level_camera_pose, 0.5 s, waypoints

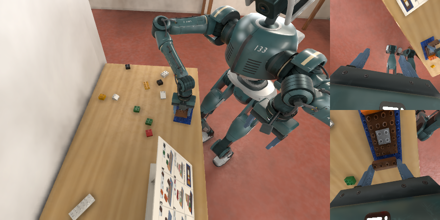R 101 755 567, 0 100 0, 98 0 -19, 62. L 316 511 295, -1 100 0, -54 -1 84, 82. Base. Camera 815, 1 79 61, 100 -2 0
R525689392500600500598500481062 L579628324499600500446499584082 B500500500

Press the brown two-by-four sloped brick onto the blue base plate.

R528689392500600501597500477053 L579628324499600499446500584082
